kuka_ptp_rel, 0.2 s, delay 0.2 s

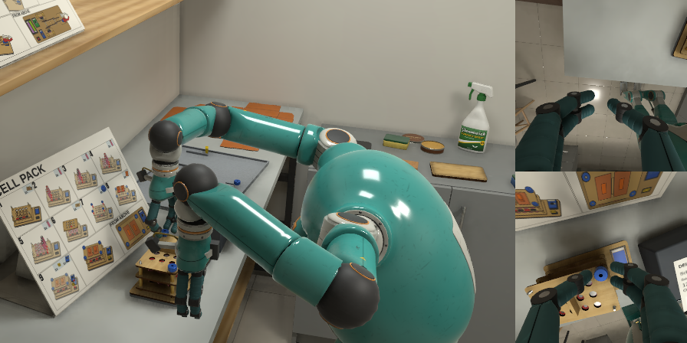R joints 121 38 -67 90 98 -100 -161, 485 19 102, 1 1 -100, -48 -88 -1, 25, tips 0 -21 145, 12 21 147, -12 21 147. L joints 126 115 -74 120 -64 104 -58, 361 392 171, 0 0 -100, -8 -100 0, 17, tips 0 18 145, 12 -17 146, -12 -17 147. Torso joints 382. Base. Camera 229 1321 858, 3 -91 -41, -100 -6 6

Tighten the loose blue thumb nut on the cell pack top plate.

R: PTP_REL {A1 -0.09, A2 0.04, A3 -0.06, A4 0.11, A5 -0.05, A6 0.10, A7 1.84}
R: GRIP(12.0)
R: SET_index({index_x 0.0, index_y -4.0, index_z -0.9})
R: SET_middle({middle_x 0.0, middle_y -3.1, middle_z -0.9})
L: GRIP(17.6)
